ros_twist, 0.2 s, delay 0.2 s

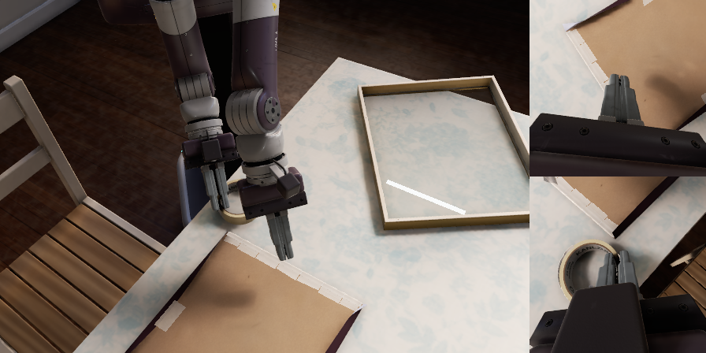R 527 -49 29, 74 1 -67, 10 -99 10, 8. L 690 40 82, 52 4 -85, 5 -100 -1, 1. Camera 1122 -15 755, -66 6 -75, 19 98 -9

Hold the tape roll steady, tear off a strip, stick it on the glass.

right_twist: {linear: {x: 0.000, y: 0.000, z: 0.000}, angular: {x: 0.00, y: 0.00, z: 0.00}}
right_gripper: {position: 0.000}
left_twist: {linear: {x: -0.006, y: 0.213, z: 0.028}, angular: {x: -0.07, y: -0.24, z: -0.15}}
left_gripper: {position: 0.000}
